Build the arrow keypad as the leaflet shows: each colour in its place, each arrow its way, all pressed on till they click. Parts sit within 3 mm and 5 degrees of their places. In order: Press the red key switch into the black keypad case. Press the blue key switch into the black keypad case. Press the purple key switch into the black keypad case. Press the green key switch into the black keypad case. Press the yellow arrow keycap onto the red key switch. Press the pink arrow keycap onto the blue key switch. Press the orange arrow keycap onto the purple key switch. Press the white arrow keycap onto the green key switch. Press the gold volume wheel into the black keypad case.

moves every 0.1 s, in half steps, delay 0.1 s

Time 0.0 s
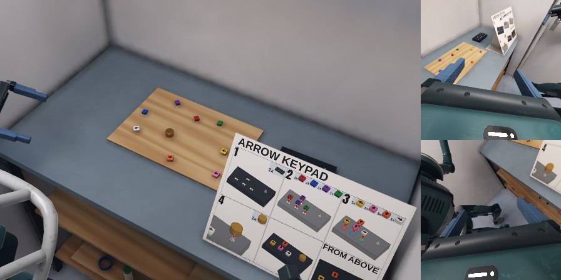C547 R509700335434555552574535557110e534703240 L406692439594535496490515402110e329724393

hold
R500496500 L500496500
R500484500e500484500 L500484500e500484500
R500468500e499466498 L500468500e500468500
R500454500e500456500 L500454500e500456500
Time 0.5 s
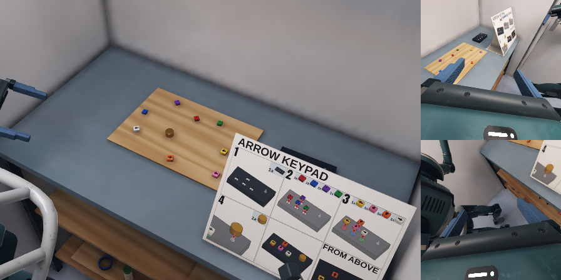C547 R509697335434555552574535557110e534702240 L406689439594535496490514402110e329723393

R500448500e503456505 L500446500e500450504
R500448500e503456505 L500448500e500450504
R500456500e501458502 L500456500e500456500
R500458500e500458500 L500458500e499458498
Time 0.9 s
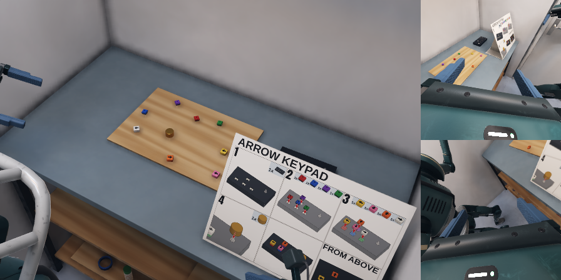C547 R509687335434555552574535557110e534692241 L406678439594535496490515402110e328713394

R500456500e500456500 L500456500e500456500
R500458500e499456498 L500458500e500458500
R500456500e500456500 L500458500e500458500
R500460500e500458500 L500462500e499460498
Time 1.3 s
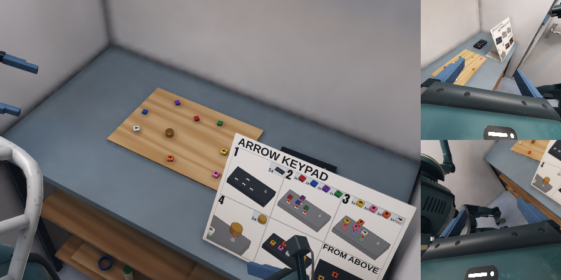C547 R509677335434555552574535557110e534683241 L406669439594535496490515402110e328703394

R500468500e497460495 L500468500e500464496
R500484500e497470493 L500482500e502478495
hold
hold
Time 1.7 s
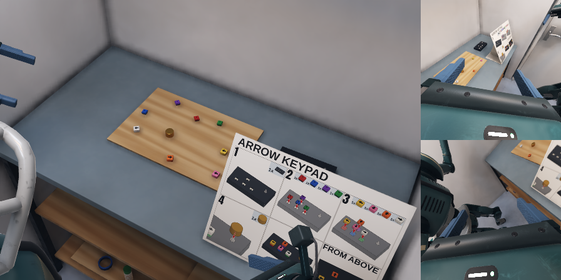C547 R509672335434555552574535557110e534675240 L406664439594535496490515402110e329696393

L500500500
hold
hold
B500501497
B500503490
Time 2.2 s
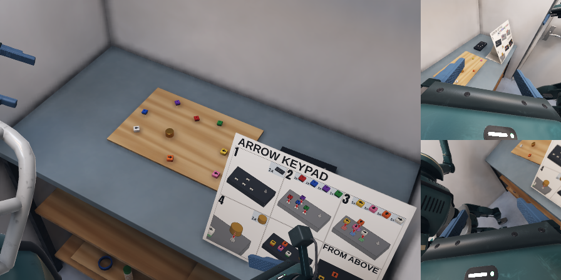C547 R509672335434555552574535557110e534675240 L406664439594535496490515402110e329696393

B501507481
B501510472
B502514463
B502516455
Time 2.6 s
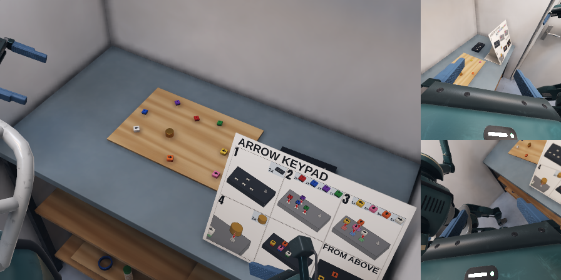C547 R509672331438555556578535552110e529675236 L412664441593535490484515402110e332696399

B502519447
B503521440
B503524435
B504526429
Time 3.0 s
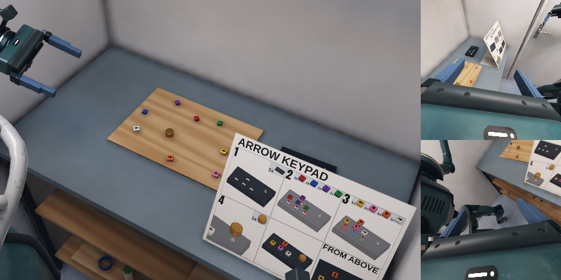C547 R507672322447555565585535539110e512675226 L429664447590535475469515406110e342696417

B504527423
B505528420
B505529419
B505530417
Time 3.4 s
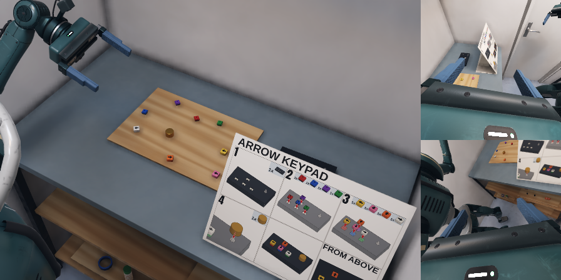C547 R502672311464554576592535519110e486675215 L454664449582535455448515416110e362696440

B504530416
B504530415
B505529418
B505528420
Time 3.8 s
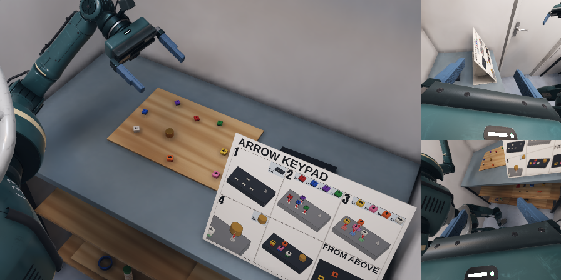C547 R493672300483554582593535496110e454675211 L481664446569535436429514431110e389696459

B504527424
B504525428
B504524432
B503522439
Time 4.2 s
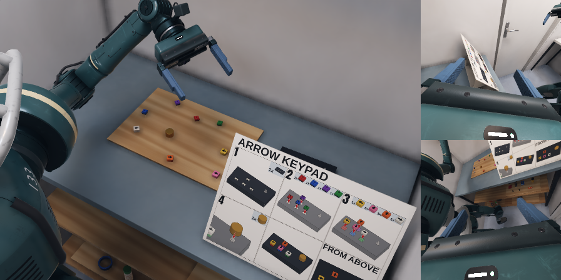C547 R483672292502555584590535475110e426675214 L504664437553535423415514449110e418696470

B502520445
B502516454
B502514461
B501511470
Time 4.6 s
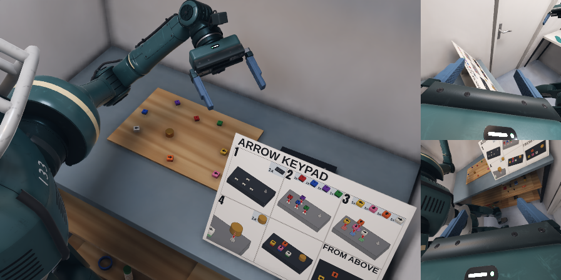C547 R476672288515555583585535462110e405675221 L518664428540535416409514462110e440696474

B500508478
B500504487
hold
hold
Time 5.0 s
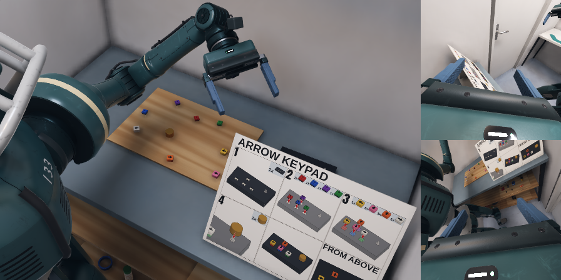C547 R473672287519555582583535457110e397675224 L523664424536535413407515467110e449696475

hold
hold
E505501
E526503
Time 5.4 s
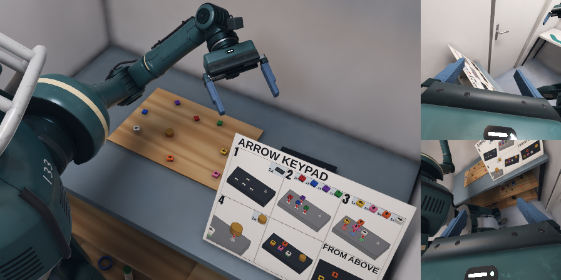C547 R473672287519555582583535457110e397675224 L523664424536535413407515467110e449696475

E558507
E592511
E617514
E625515
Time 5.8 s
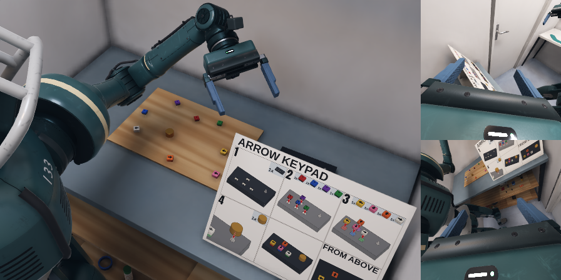C547 R473672287519555582583535457110e397675224 L523664424536535413407515467110e450696475

E616514
E589511
E553506
hold
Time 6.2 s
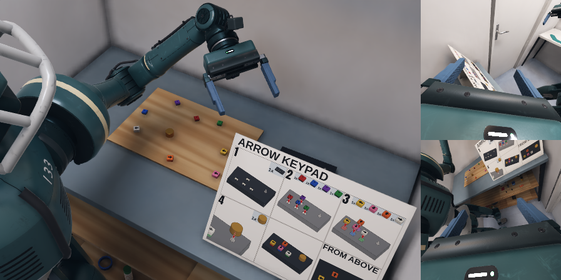C547 R473672287519555582583535457110e397675224 L523664424536535413407515467110e450696475

hold
hold
hold
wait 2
L495510511501494501460
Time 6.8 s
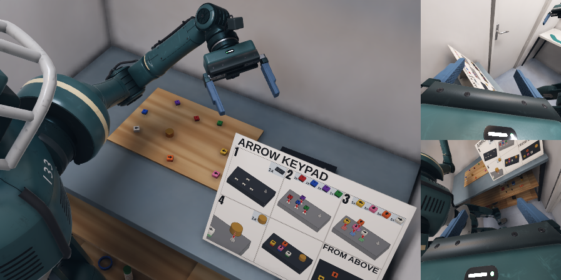C547 R473672287519555582583535457110e397675224 L523664424536535413407515467110e450696475

L487524526503486503460
L476542543504478504460
L469554556506470505460
L464560565506466508460
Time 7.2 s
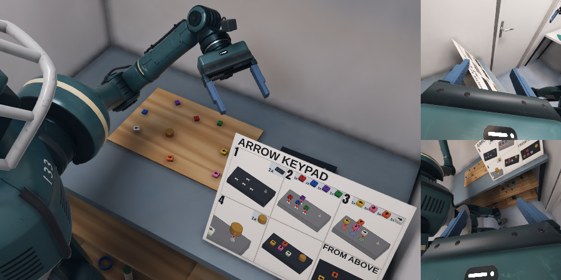C547 R473672287519555582583535457110e397675224 L521669429543537418410514459086e444701473

L462562566507466510460
L464564568507464510461
L465562566507464510500
L464562568506466511500
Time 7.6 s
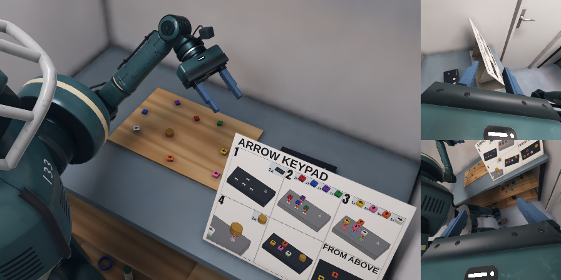C547 R473672287519555582583535457110e397675224 L513682443560544433423511438050e430711466

L464564568505466510500
L464564568505464510500
L462562566503464511500
L462564569503464511500
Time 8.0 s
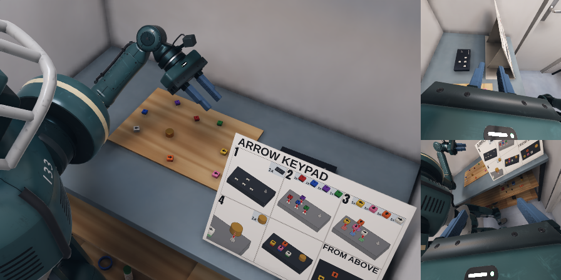C547 R473672287519555582583535457110e397675224 L506695458572550452441509420029e416716457

L464564568503464511500
L464564568502464513500
L462564566500464511500
L464564568500464511500
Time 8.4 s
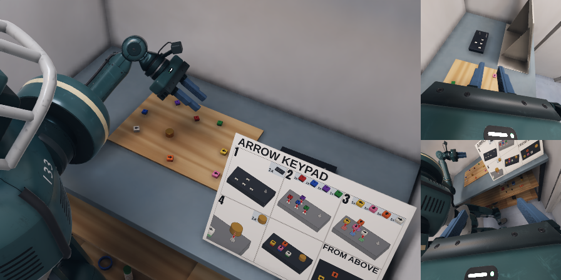C547 R473672287519555582583535457110e397675224 L498708472577557473463506407029e407719449

L464564568500464511500
L464564568499464510500
L461566568498464511500
L462566569498464511500
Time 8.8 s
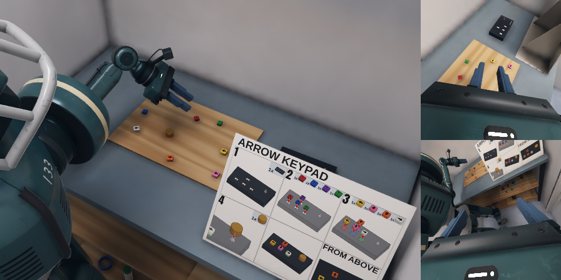C547 R473672287519555582583535457110e397675224 L490722486577563493488503401029e402721442

L464564568498464511500
L468556558497468509500
L473546549497474509500
L481530535497482506500
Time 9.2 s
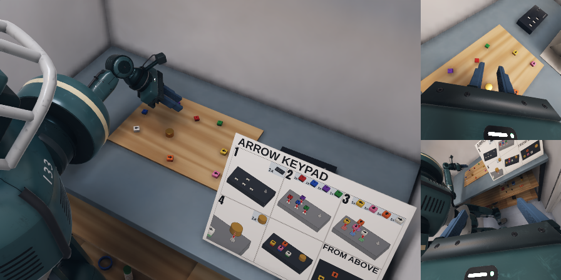C547 R473672287519555582583535457110e397675224 L483735500572569510513501401029e401722438

L489518520499490504500
L495508509
L500502503500498500500
hold
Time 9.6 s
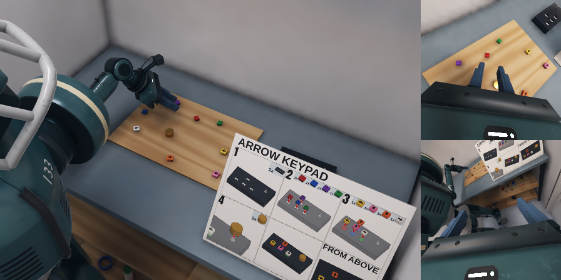C547 R473672287519555582583535457110e397675224 L480740506569571515522500402029e402722438

L500500500
hold
hold
L510510504500498500500
L521522509
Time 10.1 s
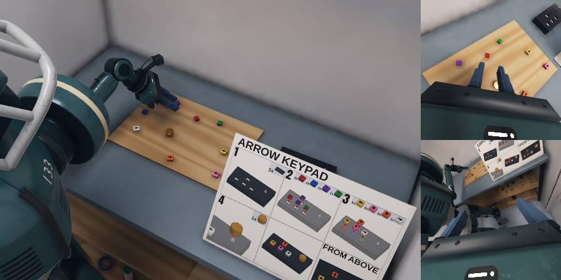C547 R473672287519555582583535457110e397675224 L480740506569571516523500403029e402722438

L537538516500498500500
L547546520500496500500
L550552520501494501500
L547550520
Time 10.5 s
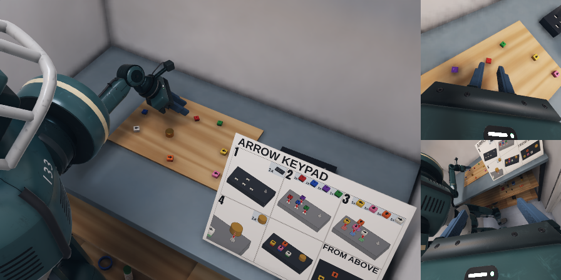C547 R473672287519555582583535457110e397675224 L488748509568571517525500403029e408724439

L537544516500498500500
L530536512500498500500
L517526505
L511516502
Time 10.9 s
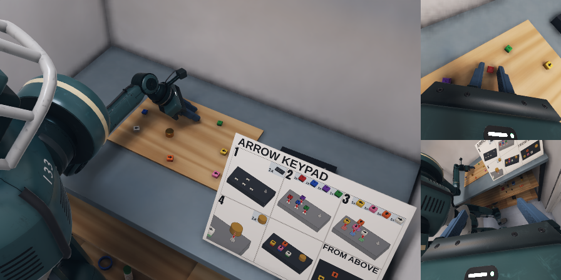C547 R473672287519555582583535457110e397675224 L496757512568571519527500404029e415726441

hold
L503502500
hold
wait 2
L500500500500500500471
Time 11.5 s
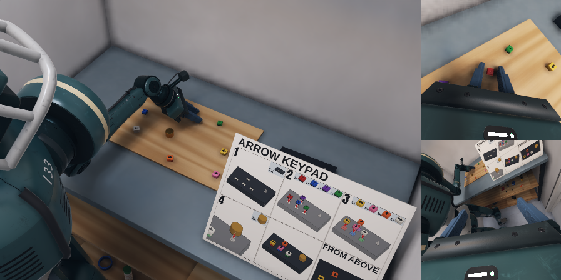C547 R473672287519555582583535457110e397675224 L497759513568571519527500404029e417726441

hold
hold
hold
hold
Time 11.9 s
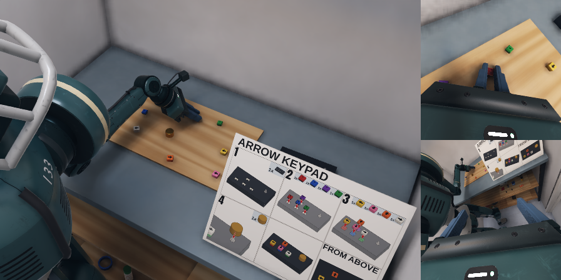C547 R473672287519555582583535457110e397675224 L497759513568571519527500404014e417726441

hold
L500492500
L501478499
L511460491500504500500
L529446478500510500500
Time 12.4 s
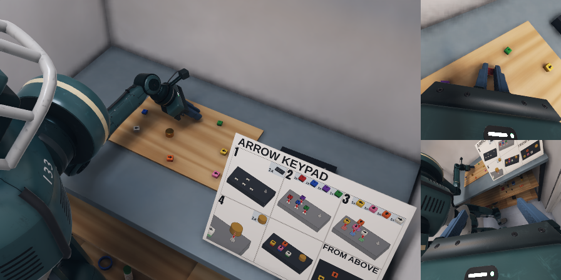C547 R473672287519555582583535457110e397675224 L497756512568571519527500404014e416726441

L551450463500518500500
L569470450500526500500
L580486441499532499500
L580494438499534499500
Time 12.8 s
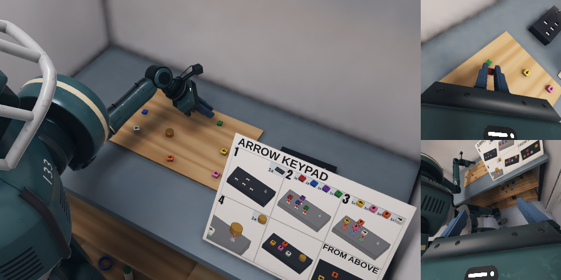C547 R473672287519555582583535457110e397675224 L509747504570571509512500401014e420725445

L580496438500532500500e539492523
L580498438500532500500
L583496435500534500500
L580498438500532500500
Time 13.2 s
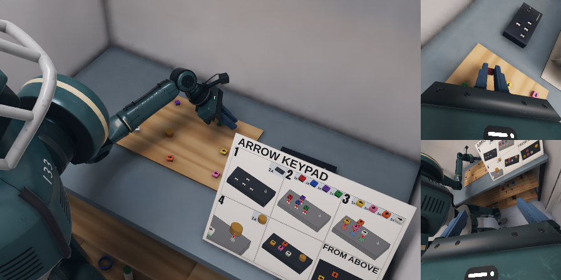C547 R473672287519555582583535457110e397675224 L526746490570571491488500401014e429724450

L580496438500532500500
L580496438499532499500
L579500440499530499500
L578508441500524500500
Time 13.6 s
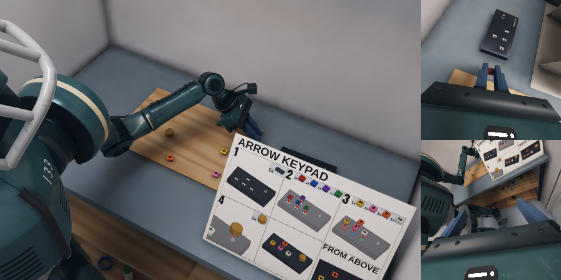C547 R473672287519555582583535457110e397675224 L544746477566571475465500406014e442721453

L568512448500516500500
L551516460500508500500
L536514471
L521510484
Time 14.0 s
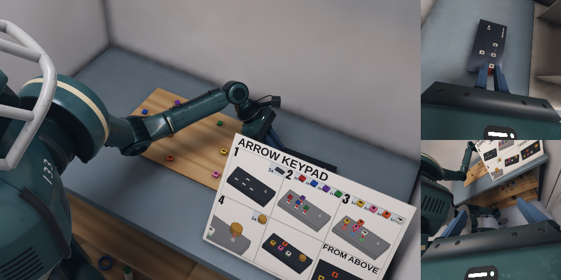C547 R473672287519555582583535457110e397675224 L557749467563571468455500411014e454719452

L510506493
L503504497
L501502499
hold
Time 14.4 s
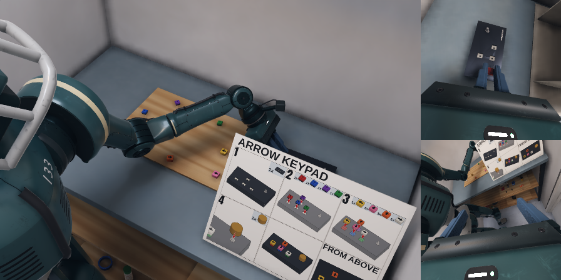C547 R473672287519555582583535457110e397675224 L559750465563571468455500411014e457719451

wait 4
L505508494
L511516488
L510520490
L504516496
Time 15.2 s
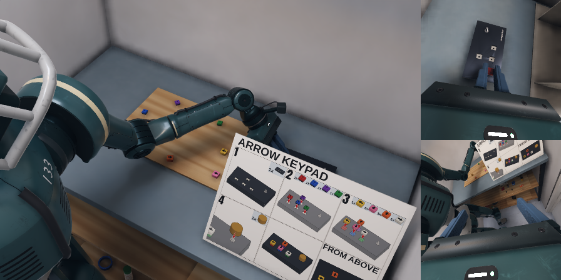C547 R473672287519555582583535457110e397675224 L560751464563571468455500411014e458720450

L500512500
L499510501
L499512501
L500512500
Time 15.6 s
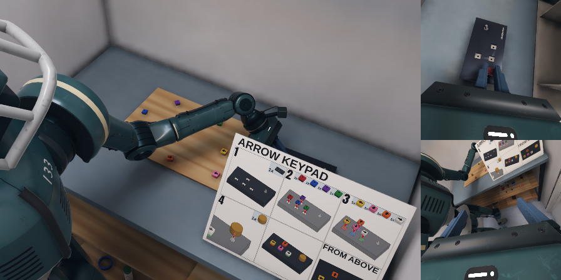C547 R473672287519555582583535457110e397675224 L561754463563571468455500411014e458720449

L500512500
hold
hold
hold
L499518501
